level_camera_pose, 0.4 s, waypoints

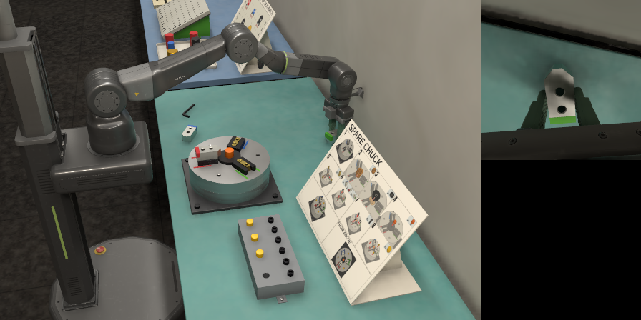R 333 1020 1572, 0 100 0, 48 0 -88, 34. Base. Camera 1051, 0 59 81, 100 0 0
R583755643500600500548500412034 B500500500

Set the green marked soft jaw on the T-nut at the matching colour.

R565743627500600500579500438020
